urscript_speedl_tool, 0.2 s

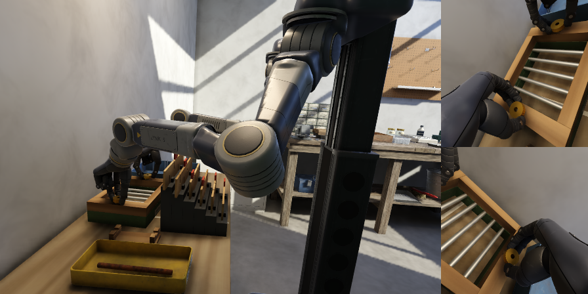R -242 292 817, 0 100 0, -100 0 -6, 21, tips 15 29 124, 24 65 125, 6 65 125, -10 42 56, -22 41 51. L -264 293 616, 0 100 0, 75 0 -67, 21, tips 15 -29 124, 24 -65 125, 7 -65 125, -10 -42 56, -22 -42 51. Base. Camera 369, 1 21 98, 100 -7 0

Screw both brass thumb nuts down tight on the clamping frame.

speedl(in_tool([0.002, 0.005, -0.001, 0.01, -0.04, 0.99]), a=5) # right
rq_move(238) # right
set_thumb([0.000, 0.000, 0.000]) # right
set_index([0.000, 0.000, 0.000]) # right
set_middle([0.000, 0.000, 0.000]) # right
set_ring([0.000, 0.000, 0.000]) # right
set_little([0.000, 0.000, 0.000]) # right
speedl(in_tool([-0.002, 0.001, 0.000, 0.00, 0.00, 0.98]), a=5) # left
rq_move(238) # left
set_thumb([0.000, -0.005, -0.005]) # left
set_index([0.000, 0.006, -0.003]) # left
set_middle([-0.005, 0.003, 0.000]) # left
set_ring([0.002, -0.009, -0.004]) # left
set_little([0.000, 0.000, 0.000]) # left
set_base([0.000, 0.000, 0.00])
